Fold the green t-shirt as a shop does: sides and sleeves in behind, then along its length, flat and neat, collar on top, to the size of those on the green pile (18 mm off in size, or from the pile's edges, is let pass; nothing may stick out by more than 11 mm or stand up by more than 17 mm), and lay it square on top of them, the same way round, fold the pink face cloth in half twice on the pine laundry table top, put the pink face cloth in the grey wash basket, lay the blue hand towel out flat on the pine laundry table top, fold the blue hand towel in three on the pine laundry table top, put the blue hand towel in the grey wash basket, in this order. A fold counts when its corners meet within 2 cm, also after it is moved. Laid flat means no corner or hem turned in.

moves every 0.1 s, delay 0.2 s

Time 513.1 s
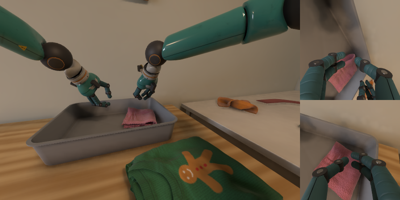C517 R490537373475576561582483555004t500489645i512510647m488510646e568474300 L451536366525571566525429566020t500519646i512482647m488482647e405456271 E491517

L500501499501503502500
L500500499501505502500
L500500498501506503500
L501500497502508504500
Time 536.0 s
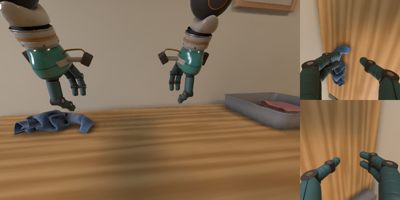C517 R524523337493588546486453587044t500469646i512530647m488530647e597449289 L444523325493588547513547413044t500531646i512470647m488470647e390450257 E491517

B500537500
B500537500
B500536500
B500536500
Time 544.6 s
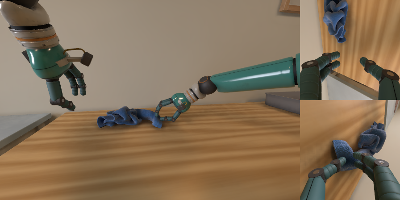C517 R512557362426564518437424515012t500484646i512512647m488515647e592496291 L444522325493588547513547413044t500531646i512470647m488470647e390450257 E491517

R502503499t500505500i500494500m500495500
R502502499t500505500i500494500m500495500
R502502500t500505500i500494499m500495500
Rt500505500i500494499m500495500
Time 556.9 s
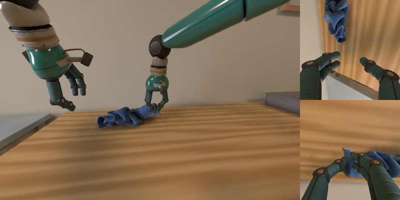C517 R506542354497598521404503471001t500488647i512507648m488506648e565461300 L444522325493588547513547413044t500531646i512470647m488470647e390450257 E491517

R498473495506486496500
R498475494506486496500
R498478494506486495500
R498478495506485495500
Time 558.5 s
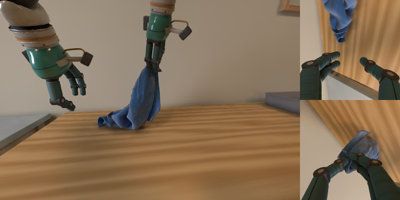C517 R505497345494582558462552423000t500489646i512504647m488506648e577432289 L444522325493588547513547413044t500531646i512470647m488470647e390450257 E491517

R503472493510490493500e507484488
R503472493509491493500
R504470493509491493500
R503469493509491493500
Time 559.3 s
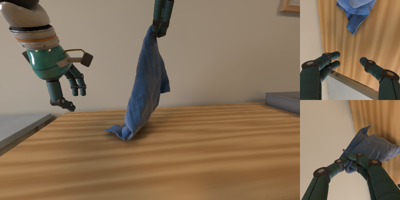C517 R507472340490565575494575434000t500490646i512503646m488506648e585420278 L444523325493588547513547413044t500531646i512470647m488470647e390450257 E491517

R504466494511498498500e507489486
R504466494511499500500
R504464494511499500500
R504463493511499500500
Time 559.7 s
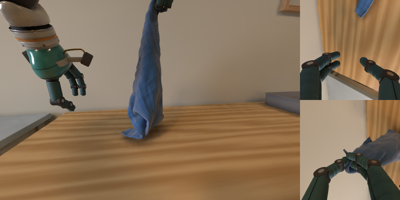C517 R509456337488552584501585447000t500490646i512500645m488506648e589414272 L444522325493588546513547413044t500531646i512470647m488470647e390450257 E491517

R505463494511500500500
R505464495511500500500
R504466495510499500500e506493488
R504468495509499499500e506493488
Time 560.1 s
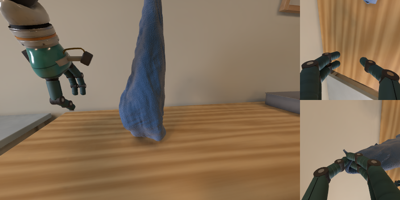C517 R511439335487538592501593462000t500490646i512500645m488506648e592412267 L444522325493588547513547413044t500531646i512470647m488470647e390449257 E491517

R504471495509500499500
R504474497508500500500e506501497
R503476497506499500500e506504501
R503480498505500500500
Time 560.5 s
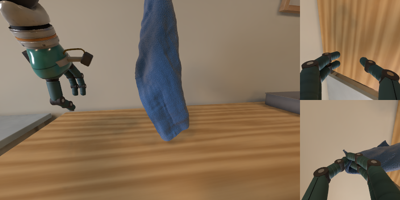C517 R513426333486525596503597475000t500490646i512500645m488506647e595410263 L444522325493588547513547413044t500531646i512470647m488470647e390450257 E491517

R503483498505500500500
R502487498504500500500
R501489498503500500500
R501494500502500500500
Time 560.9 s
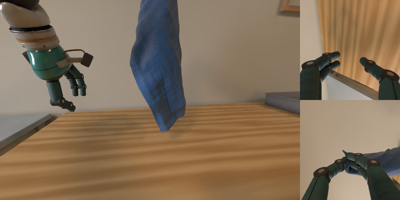C517 R514419332486519597503598481000t500490646i512500645m488506647e596411263 L445523325493588547513547413044t500531646i512470647m488470647e390450257 E491517

hold
hold
hold
hold
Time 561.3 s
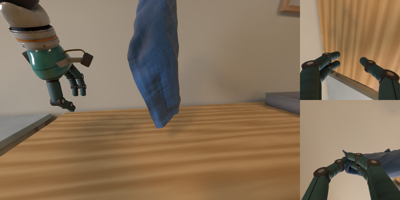C517 R514417332486517597503598483000t500490646i512500645m488506647e597411262 L444523325493588547513547413044t500531646i512470647m488470647e390450257 E491517

hold
hold
hold
hold
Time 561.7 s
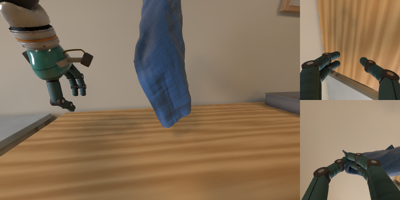C517 R514417332486517597503598483000t500490646i512500645m488506647e597411262 L444523325493588547513547413044t500531646i512470647m488470647e390450257 E491517

hold
hold
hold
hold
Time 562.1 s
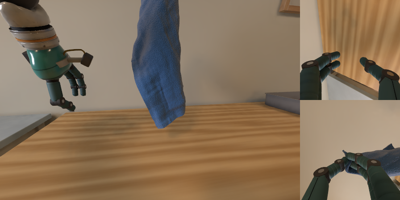C517 R514417332486517597503598483000t500490646i512500645m488506647e597411262 L444523325493588547513547413044t500531646i512470647m488470647e390450257 E491517

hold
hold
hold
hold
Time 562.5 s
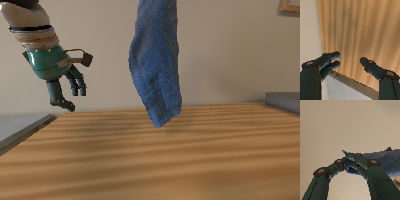C517 R514417332486517597503598483000t500490646i512500645m488506647e597411262 L444523325493588547513547413044t500531646i512470647m488470647e390450257 E491517

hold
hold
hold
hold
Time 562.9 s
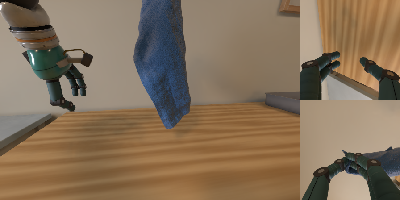C517 R514417332486517597503598483000t500490646i512500645m488506647e597411262 L444523325493588547513547413044t500531646i512470647m488470647e390450257 E491517

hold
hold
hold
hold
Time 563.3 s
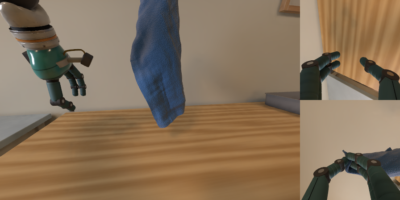C517 R514417332486517597503598483000t500490646i512500645m488506647e597411262 L444523325493588547513547413044t500531646i512470647m488470647e390450257 E491517

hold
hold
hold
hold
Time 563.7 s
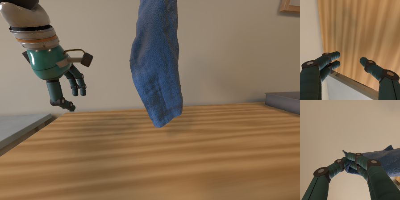C517 R514417332486517597503598483000t500490646i512500645m488506647e597411262 L444523325493588547513547413044t500531646i512470647m488470647e390450257 E491517

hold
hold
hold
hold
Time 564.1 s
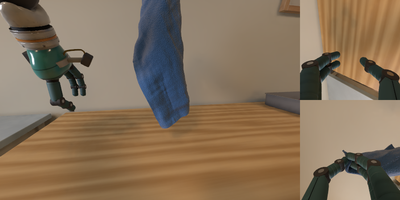C517 R514417332486517597503598483000t500490646i512500645m488506647e597411262 L444523325493588547513547413044t500531646i512470647m488470647e390450257 E491517

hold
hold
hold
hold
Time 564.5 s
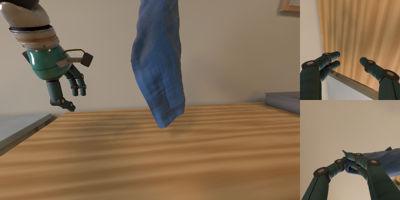C517 R514417332486517597503598483000t500490646i512500645m488506647e597411262 L444523325493588547513547413044t500531646i512470647m488470647e390450257 E491517

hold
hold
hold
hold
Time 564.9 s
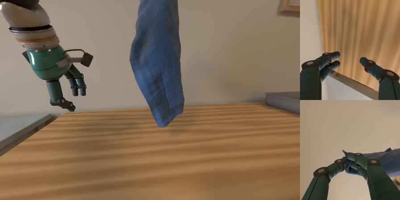C517 R514417332486517597503598483000t500490646i512500645m488506647e597411262 L444523325493588547513547413044t500531646i512470647m488470647e390450257 E491517

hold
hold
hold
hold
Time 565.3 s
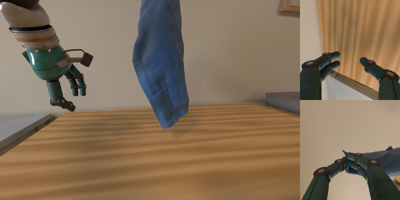C517 R514417332486517597503598483000t500490646i512500645m488506647e597411262 L444523325493588547513547413044t500531646i512470647m488470647e390450257 E491517

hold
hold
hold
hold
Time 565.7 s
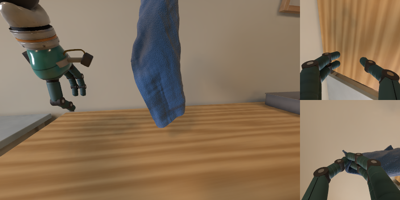C517 R514417332486517597503598483000t500490646i512500645m488506647e597411262 L444523325493588547513547413044t500531646i512470647m488470647e390450257 E491517

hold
R500500499501499500500 L500500500499499499500t500502500i500498500m500498500
R500500499501498501500 L500500500499497497500t500511500i500490500m500490500
R500500499502498501500 L500499500498495496500t500513500i500487500m500487500
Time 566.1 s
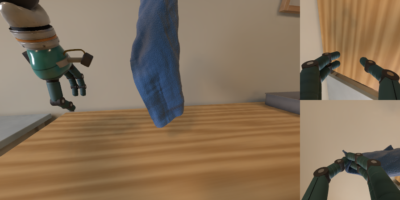C517 R514417332485517597503599484000t500490646i512500645m488506647e597411262 L445523325493589546515546413045t500532646i512469647m488469647e390450257 E491517

R501501499502498500500 L500499500497494495500
R501501500502497501500 L500499501496494493500
R501500500503497501500 L499499501496492492500
R501500499503497501500 L499498500495490491500
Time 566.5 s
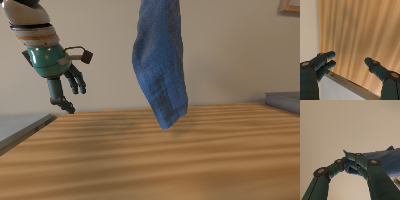C517 R514417332481514597502599486000t500490646i512500645m488506647e599413262 L445523325497591542525541412068t500543646i512458647m488458647e389450257 E491517

R501501498503496501500 L500498500494490490500
R501501499504496501500 L500498501494489489500
R501501499505496501500 L500498500494488489500
R501501499505495502500 L500497500494487488500
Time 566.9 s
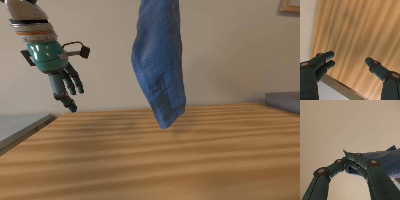C517 R515418331476509597501600491000t500490646i512500645m488506647e603415262 L444522325505594534544529415070t500544646i512457647m488457647e388452256 E491517

R502501499505494502500 L499497500494487488500
R502502499505494502500 L499498500493488489500
R502502498506494502500 L500498500493488489500
R502502498506494502500 L500497500494488488500
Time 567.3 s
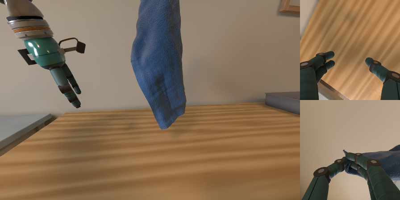C517 R515418331468501595499600499000t500490646i512499645m488506647e608419262 L444521325515595527563511423070t500544646i512457647m488457647e386453254 E491517

R502502498507493502500 L499497500494488488500
R502503497507493502500 L499498500494488489500
R502503498506493502500 L500497500494488488500
R502503498506492502500 L500497500494488488500
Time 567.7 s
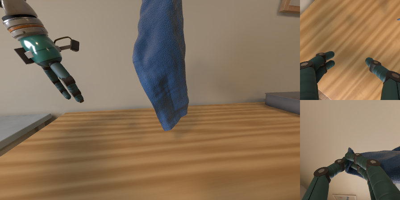C517 R516419330459491591495600508000t500490646i512497644m488506647e613425261 L445520324528593522577492436070t500544646i512457647m488457647e384455252 E491517

R502503498505491502500 L499498500493488489500
R503503498503491501500 L499497500493488488500
R503503498501491501500 L500497499494488488500e494501493
R502503498501490501500 L500497499494488489500
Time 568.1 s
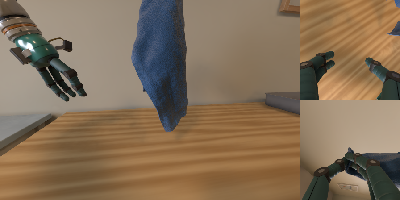C517 R516420329448483584491599514000t500490646i512497644m488506647e619431259 L445518324541589519584472453070t500544646i512457647m488457647e381458250 E491517

R502503498501489501500 L500497499494488489500
R503503498501490501500 L500497499494487488500
R502505498501490501500 L500498499493487488500
R502505498501490501500 L499497499493488488500
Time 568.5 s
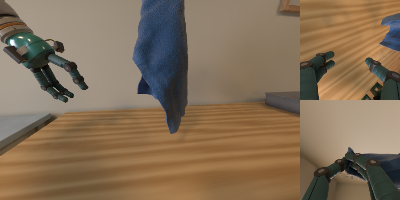C517 R517421327435481573487598514000t500491646i512497644m488506648e624435256 L445516324554582521584451475070t500544646i512457647m488457647e379459247 E491517

R503504498501490501500 L500497499494488488500
R502505498501490501500 L500497499494488489500
R502506498501490501500 L500497499493488489500
R502505498501490501500 L500497499492490489500
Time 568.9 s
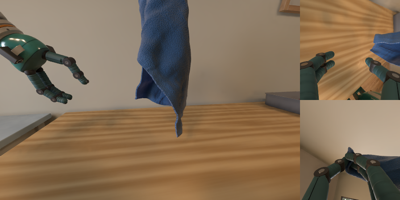C517 R518423326426479564484598513000t500491646i512497644m488506648e628440254 L445515324562575523578437493070t500544646i512457647m488457647e376461244 E491517

R502505498501490501500 L501497499490492490500
R501505499501491501500e505515503 L501497500489494491500
R500505499501492501500e504517506 L502497500489495493500
R499504497501493500500m500486494e503523510 L501497500490496494500
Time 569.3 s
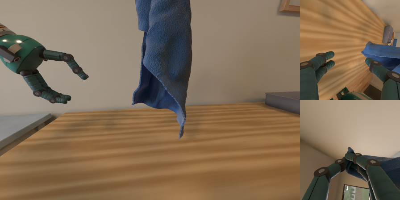C517 R518426325418477552481597512000t500491646i512497644m488506648e630447255 L445513323570568522567427513070t500544646i512457647m488457647e375463243 E491517

R498504497501493500500 L501497500491497494500
R499503499500494500500 L501498500492497495500
R501501500500495500500e497546518 L502496500492497495500
R502502498501494499500e491554521 L502496500490497494500
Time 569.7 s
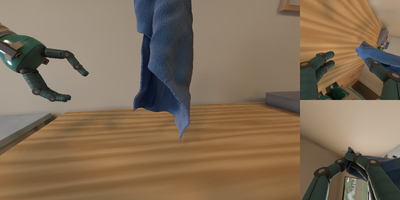C517 R518427324412477542480597510000t500491646i512497644m488506648e630460260 L446511323576563516558424529070t500544646i512457647m488457647e376464244 E491517

R504504498500492499500 L503497500487496492500
R503505499500490498500 L504498500485495491500
R502504498500490498500 L504495500486494491500
R501504496500490498500 L504494499486495491500
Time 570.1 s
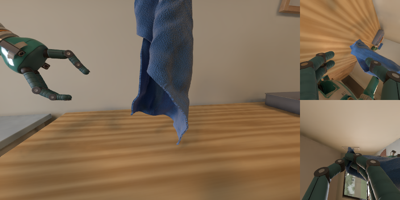C517 R519430323408479533481598508000t500491646i512497644m488507648e625482269 L447511323581557510548424545070t500544646i512457647m488457647e378466247 E491517

R501504496500490497500 L504495498485495491500
R501504497500490497500 L505495499485495491500
R501504497500491497500 L505495499486495491500
R501505498500491497500 L505495500486495491500e501502502
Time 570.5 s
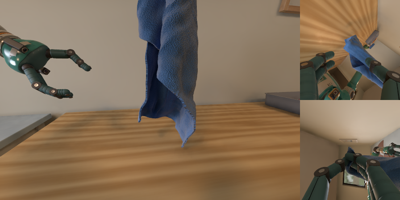C517 R520432322403484517484599505000t500491646i512497644m488507648e619490274 L450508322589546505531432566070t500544646i512457647m488457647e379469248 E491517

R502505498500490498500 L505495499486495491500
R502506498499490498500 L506495499485495491500
R501505497499491497500 L505494499485496491500
R501505498500492497500 L505494499486499491500
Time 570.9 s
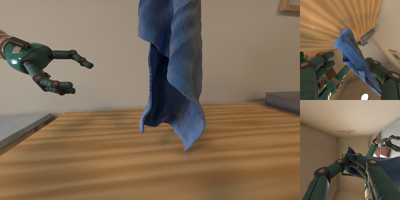C517 R521434321401487505487599502000t500492646i512497644m488507648e614493278 L452505322594535503518443580070t500544646i512457647m488457647e379470249 E491517

R501505499500492497500 L506495499486502491500
R501505499500492498500 L507495499485504491500
R501505498499492498500 L507494499485505491500
R501504498499493498500 L507494498486505491500
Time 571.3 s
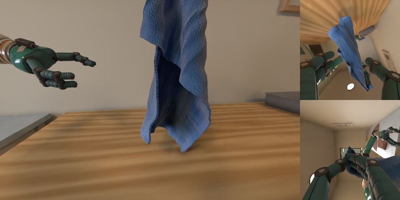C517 R521437319401491491491600501000t500492646i512497644m488507648e611493281 L455502321598520494513463592070t500544646i512457647m488457647e382474253 E491517

R501503498500494498500 L507494498486504492500
R500503498500495498500 L508494498486504492500
R500503499500495498500 L508494498486504492500
R501503499500495499500 L507495499487504492500
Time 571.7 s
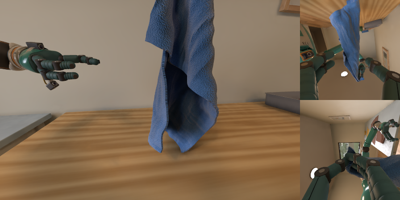C517 R521438318402494482494600500000t500492646i512497644m488507648e608493283 L458499320599505485516481597070t500544646i512457647m488457647e386478258 E491517

R501503499500496499500 L506496499489503493500
R500502499500496499500 L506496498491502494500e506503505
R500501499500497499500 L505496498493502495500e505502504
R500501499500497499500 L504497499494502497500
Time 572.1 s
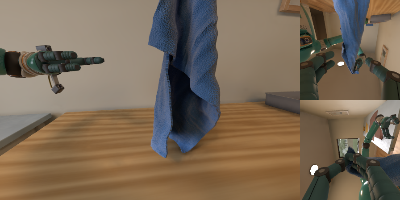C517 R522440318403496476496600500000t500492646i512497644m488507649e606492284 L461497319598492480519495598070t500544646i512457647m488457647e389481260 E491517

R501503500499498499500 L503500499495502498500
L501499500498501498500
L500499500499500499500
hold
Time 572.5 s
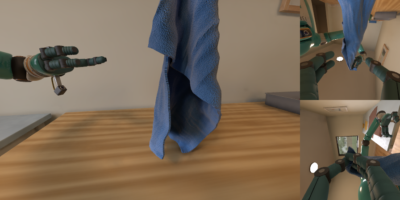C517 R522440317404496474497600499000t500492645i512497644m488507649e605492285 L462496319597488479521500598070t500544646i512457647m488457647e391483261 E491517

L500500500
hold
hold
hold
